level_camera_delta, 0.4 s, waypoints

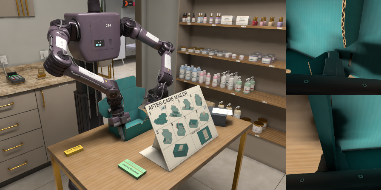R -102 633 1033, 24 94 -25, 73 0 69, 9. L 25 631 1181, -38 86 -35, 63 51 58, 0. Base. Camera 1454, 0 36 93, 100 0 0

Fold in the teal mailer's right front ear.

R500503499499501498491 L504500474496500504501 B500501500
